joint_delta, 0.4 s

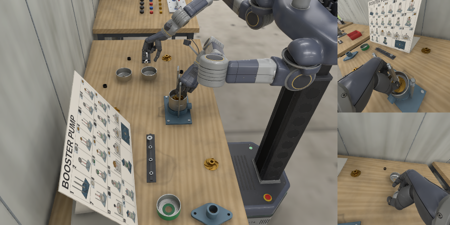R joints 55 94 -98 100 58 -52 90, 577 -201 163, 16 36 -92, 92 -39 0, 19, tips 15 23 124, 15 71 125, 7 43 74, -10 40 66, -21 39 59. L joints 1 95 -106 101 60 -102 167, 456 1 130, 33 -20 -92, -51 -86 0, 8, tips 15 -31 125, 15 -63 125, 7 -44 66, -10 -42 59, -21 -41 53. Torso joints 551. Base. Camera 586 985 959, -6 -71 -70, -100 7 2

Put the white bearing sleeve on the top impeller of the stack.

R501498498500498501500500t500500500i500500500m500500500l500500499 L493467467487468520518492t501494498i501505498m500500500r500500500l500500500 B500500500
